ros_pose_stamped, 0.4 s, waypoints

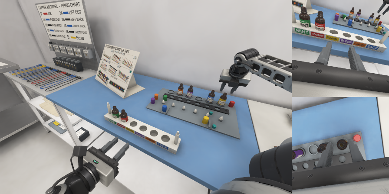R 320 -721 109, 20 -38 -91, -89 -45 -1, 38. L 383 -123 45, 43 -89 -17, -90 -44 0, 41. Base. Camera 113 -50 423, 69 -47 -55, -57 -82 0
right_pose: {position: {x: 0.3199, y: -0.7206, z: 0.1090}, orientation: {x: 0.832, y: -0.510, z: 0.187, w: 0.111}}
right_gripper: {position: 0.0381}
left_pose: {position: {x: 0.3835, y: -0.1234, z: 0.0447}, orientation: {x: 0.650, y: -0.406, z: 0.545, w: 0.341}}
left_gripper: {position: 0.0409}
base: {forward: 0.0000, left: 0.0000, turn_left: 0.000}

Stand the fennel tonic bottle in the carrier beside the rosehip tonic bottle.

right_pose: {position: {x: 0.3201, y: -0.7214, z: 0.0590}, orientation: {x: 0.833, y: -0.510, z: 0.183, w: 0.111}}
right_gripper: {position: 0.0431}
left_pose: {position: {x: 0.3836, y: -0.1235, z: 0.0446}, orientation: {x: 0.650, y: -0.406, z: 0.545, w: 0.341}}
